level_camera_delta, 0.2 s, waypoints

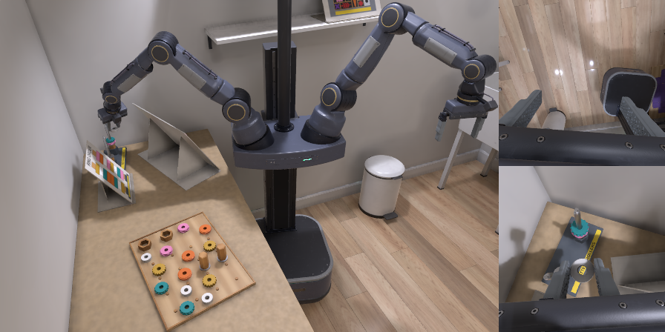R -647 726 1398, -33 87 37, 74 0 67, 33. L 644 610 1001, 0 100 0, -100 0 -8, 110. Base. Camera 1730, -3 57 82, 100 5 0

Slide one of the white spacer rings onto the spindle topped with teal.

R464489537500500501467 L500500500500500500500 B500500500
